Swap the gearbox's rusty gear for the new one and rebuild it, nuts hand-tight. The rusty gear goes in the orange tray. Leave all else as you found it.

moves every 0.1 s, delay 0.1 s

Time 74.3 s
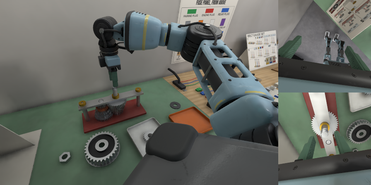C535 R472573370500600501541501409049e548527352 L399525221500600500559500581110e425482150 E446536

R500501501
R500508501
R500521500e502505501
R500531500e502509502
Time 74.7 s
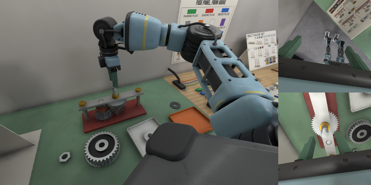C535 R472576370500600501541501409049e548528352 L399525221500600500559500581110e425482150 E446536

R500534500e502510502
R500531500
R500525500
R500516500
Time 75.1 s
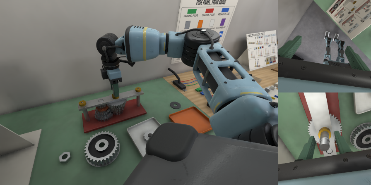C535 R472591370500600501541501409049e548532353 L399525221500600500559500581110e425482149 E446536

hold
R500501500
hold
R500500500500500500460
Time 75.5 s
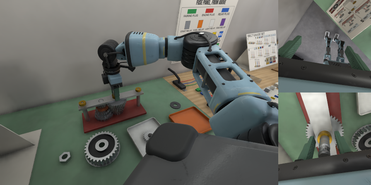C535 R472593370500600501541501409049e548532353 L399525221500600500559500581110e425482150 E446536

R500500500500500500460
R500500500500500500460
R500500500500500500466
hold
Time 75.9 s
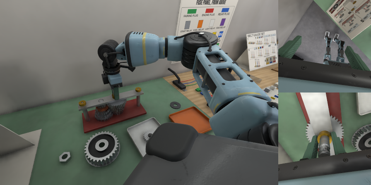C535 R472593370500600501541501409033e548533353 L399525221500600500559500581110e425482150 E446536

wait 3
R500488500
R500477500
R500472499
R500473499
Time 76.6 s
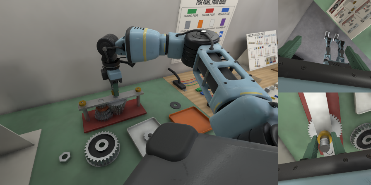C535 R472583370500600501541501409033e548530353 L399525221500600500559500581110e425482150 E446536

R500473500
R500474501500503500500
R499479505500515500500
R498486511500528500500e493492498
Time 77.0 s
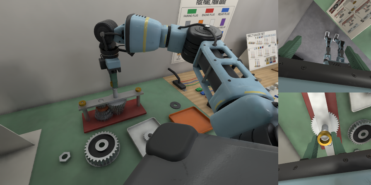C535 R472574371500600501532501405033e547527352 L399525221500600500559500581110e425482150 E446536

R498495520500538500500e491493498
R497503527500545501500e489497499
R498511525501547501500
R498517519501547500500
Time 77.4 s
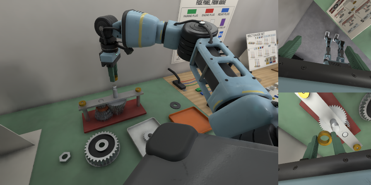C535 R471575381500600501468501405033e543525351 L399525221500600500559500581110e425482149 E446536

R498530519501545501500
R498542522500544501500
R498547523500543500500
R498546522501543500500e484516501
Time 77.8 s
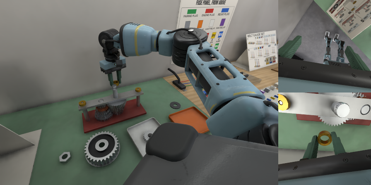C535 R470591390500600500416500446033e538532352 L399525221500600500559500581110e425482149 E446536

R498546521501543501500e484517500
R498546520501541501500
R499547516501532500500
R499543510501520500500
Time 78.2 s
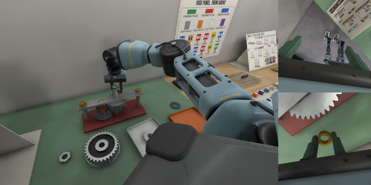C535 R469614399500600501400500505033e529542352 L399525221500600500559500581110e425482149 E446536

R500530504501509501500
R500517501500503501500
hold
hold
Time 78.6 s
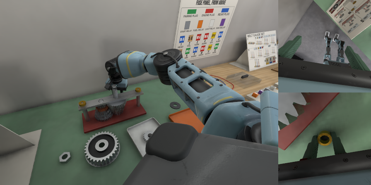C535 R468621399499600501401499511033e527547352 L399525221500600500559500581110e425482150 E446536

R500500500
hold
R500500500500500500514
hold
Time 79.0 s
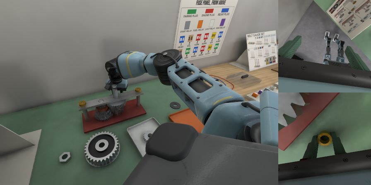C535 R468621399499600501401499511038e527547352 L399525221500600500559500581110e425482150 E446536

hold
hold
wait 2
R500492500
R501482499500501500497
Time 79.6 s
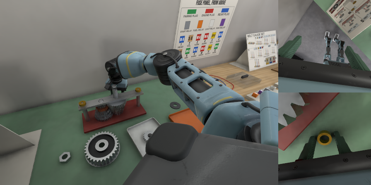C535 R468618399499600501401499511046e528546352 L399525221500600500559500581110e425482150 E446536

R504469497500506500500
R509461494500511500500
R515456491500518500500
R520455488499524500500e530473501
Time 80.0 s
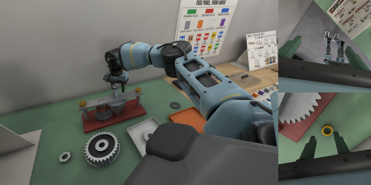C535 R473601396499600502405499532044e536537353 L399525221500600500559500581110e425482150 E446536

R524458486499528500500
R526463484500532500500
R530473482500539500500
R535482480499545501500
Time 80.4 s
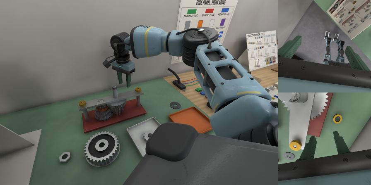C535 R484587390500600502428498570044e553529352 L399525221500600500559500581110e425482150 E446536

R539488478499548501500
R538490478499546500500
R524494486499529500500
R508499495499510500500
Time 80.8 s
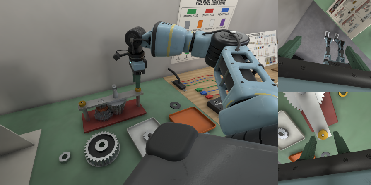C535 R499583382499600502482498598044e570532350 L399525221500600500559500581110e424482150 E446536

hold
hold
R499509500500501499500
R499518501500502500500
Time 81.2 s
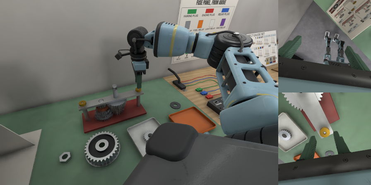C535 R499584382500600501483499599044e570532350 L399525221500600500559500581110e425482150 E446536

R500521501500502500500
R500518500
R500510500
hold
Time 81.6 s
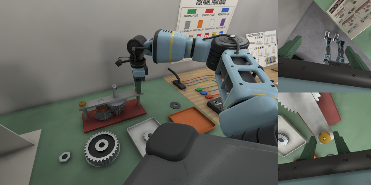C535 R499592382500600501485499599044e570534351 L399525221500600500559500581110e425482150 E446536

hold
R500500500500500500460
R500500500500500500460
R500500500500500500464
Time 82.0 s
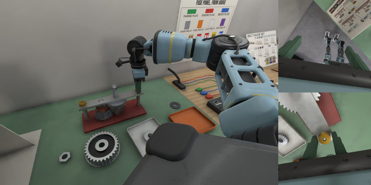C535 R499592382500600501485499599028e570534351 L399525221500600500559500581110e425482150 E446536

hold
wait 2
R500500500500478500500
R500500500500456500500
R500499500500448499500
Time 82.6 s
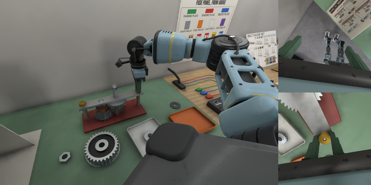C535 R499592382500600501463499593028e570535351 L399525221500600500559500581110e425482150 E446536

R500499500500448499500
R500499500500448500500
R500500501500448500500e500497499
R500499501500448500500
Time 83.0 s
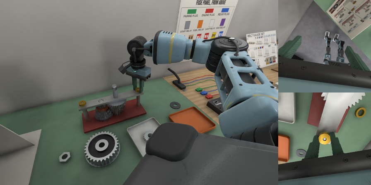C535 R499592382500600501408499539027e570535351 L399525221500600500559500581110e425482150 E446536

R499499501500448499500
R499499501500448499500
R499499501500447499500
R499499501500448499500
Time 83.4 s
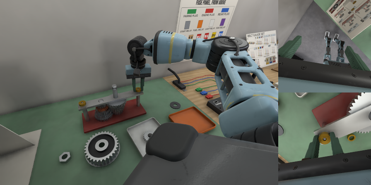C535 R499592382500600501408500462027e570536351 L399525221500600500559500581110e425482150 E446536

R499499501500448500500e499499500
R499499501501448500500
R499499501501448500500
R499499500501448500500
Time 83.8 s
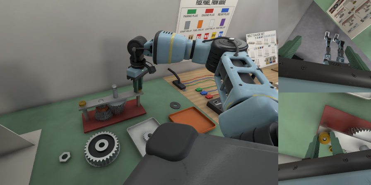C535 R499592382500600501462500407027e570537351 L399525221500600500559500581110e425482150 E446536

R499499500501448500500e500498499
R499499500501448500500
R499499500501447499500
R499499500500448499500
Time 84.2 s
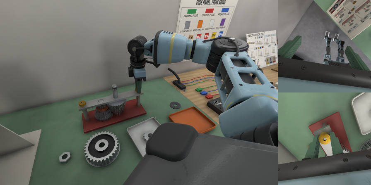C535 R499591382500600501548501413027e570536351 L399525221500600500559500581110e425482149 E446536

R499499500500448500500
R499499500500447500500e500498499
R499499500500447499500
R499499500500448499500
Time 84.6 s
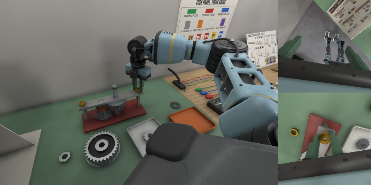C535 R499591383499600501593501464027e570537351 L399525221500600500559500581110e425482149 E446536

R499499500500448499500
R499499500500448499500
R500499500500448499500e499498499
R500499500500448499500
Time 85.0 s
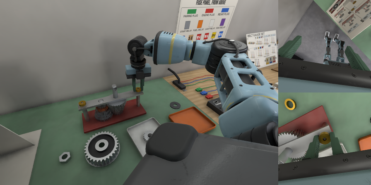C535 R499591382499600501587501550027e570537351 L399525221500600500559500581110e425482149 E446536

R500499500501452499500
R500499500501469499500
hold
hold
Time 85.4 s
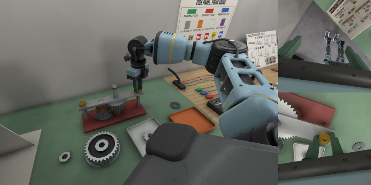C535 R499591382499600500555500584027e570538351 L399525221500600500559500581110e425482149 E446536

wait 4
R500498500
hold
hold
R500498500501500499512
R500499500
hold
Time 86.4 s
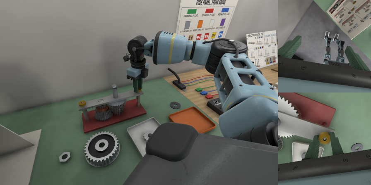C535 R498591382499600501555500583035e570537351 L399525221500600500559500581110e425482149 E446536

hold
hold
hold
R500500500500512500500
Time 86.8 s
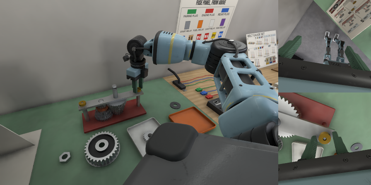C535 R499591383500600501555499583039e570537351 L399525221500600500559500581110e425482150 E446536

R500500500500534501500
R500500500500549501500e500498499
R500500500500554501500
R500500500500555501500
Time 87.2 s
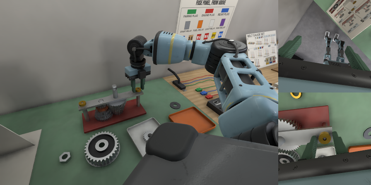C535 R498591383500600502594500534039e570537351 L399525222500600500559500581110e425482150 E446536

R501501500500555500500e499499499
R500500500500555500500
R499499500500555501500
R500500500500554501500e502498498
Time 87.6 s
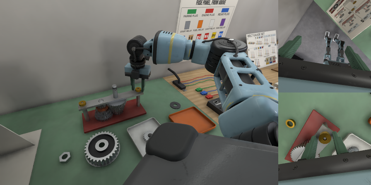C535 R498591382500600501588501453039e570537351 L399525221500600500559500581110e425482150 E446536

R501500500500555501500
R500499500500555501500
R500500500500555501500
R500501500500555500500e499496499
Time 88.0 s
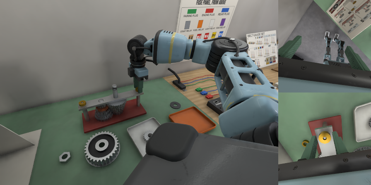C535 R499591382499600501524501403039e570537351 L399525221500600500559500581110e425482150 E446536

R500500500500555500500
R499499500500554501500
R500501500500554501500
R500500500500555500500
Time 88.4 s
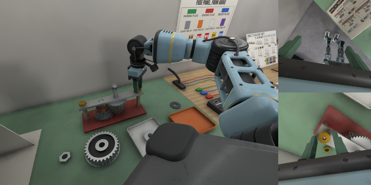C535 R499591383500600501436500423039e570536351 L399525221500600500559500581110e425482150 E446536

R500500500500555500500e500497499
R500500500500554501500
R500500499500554501500
R501500500500555500500
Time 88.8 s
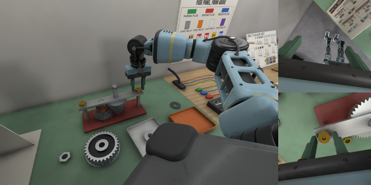C535 R499591382499600501400499495039e570536351 L399525221500600500559500581110e425482150 E446536

R500500500500555500500e498497500
R500500500500555500500
R500500500500555500500
R500500500500555501500
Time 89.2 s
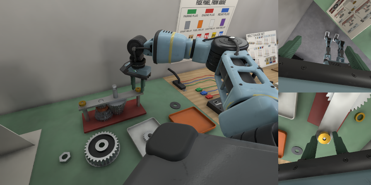C535 R499591383500600501430499571039e570535351 L399525221500600500559500581110e425482150 E446536

R500500500500554501500e500496499
R500500500500542500500
R500499500500520500500
R500500500500505500500
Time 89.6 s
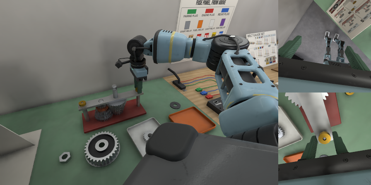C535 R499591382500600501471499596039e570534351 L399525221500600500559500581110e425482150 E446536

hold
R499500500500500500461
hold
R500500500
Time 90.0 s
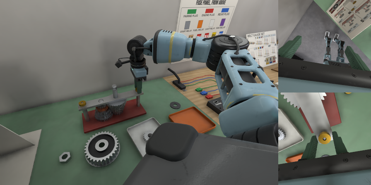C535 R498591382500600501472499596028e570534351 L399525221500600500559500581110e425482150 E446536

hold
R500500500500487500500
R500500500500465500500
R500500500500450500500
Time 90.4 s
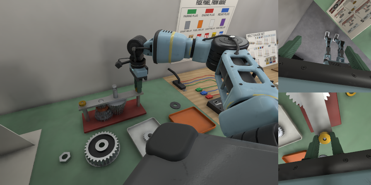C535 R498591382500600501449499586027e570535351 L399525221500600500559500581110e425482150 E446536

R500500501500446499500
R500500501500445499500
R500500501500445499500e500498499
R500500501500446499500
